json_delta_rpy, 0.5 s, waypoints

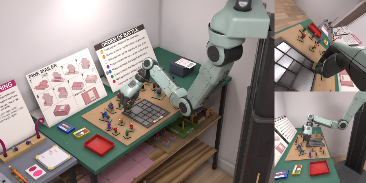R 521 -312 54, 20 -9 -98, 69 72 8, 1, tips 19 43 148, 21 70 150, 8 54 76, -13 51 67. Base. Camera 287 1518 1370, 8 -83 -55, -100 -9 -1

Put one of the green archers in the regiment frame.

{"arm": {"position": {"x": 2.5, "y": 0.5, "z": -3.2}, "rotation": {"roll": 0.0, "pitch": 0.1, "yaw": -0.5}, "thumb": {"thumb_x": 1.4, "thumb_y": 10.6, "thumb_z": -3.0}, "index": {"index_x": 2.0, "index_y": -9.3, "index_z": -3.4}, "middle": {"middle_x": -0.1, "middle_y": -0.9, "middle_z": 0.5}, "ring": {"ring_x": 0.0, "ring_y": -0.8, "ring_z": 0.5}}, "base": {"forward": -0.1, "left": 0.0, "turn_left": 0.0}}
